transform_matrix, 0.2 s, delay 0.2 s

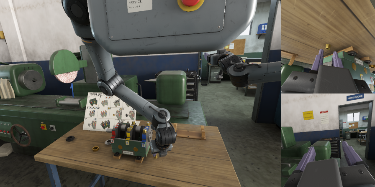R 535 -207 1333, 97 16 19, 14 -98 10, 80. L 240 76 859, 50 27 -82, -47 88 1, 27. Base. Camera -401 -48 1370, 92 28 -28, 28 -96 -5
right matrix: -0.205 0.144 0.968 0.535 0.066 -0.985 0.161 -0.207 0.976 0.097 0.192 1.333; gripper: 0.080
left matrix: -0.729 -0.468 0.501 0.240 -0.380 0.884 0.273 0.076 -0.570 0.009 -0.822 0.859; gripper: 0.027
base: 0.000 0.000 0.000

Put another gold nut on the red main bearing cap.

left matrix: -0.723 -0.481 0.496 0.256 -0.390 0.877 0.282 0.084 -0.570 0.010 -0.821 0.834; gripper: 0.032
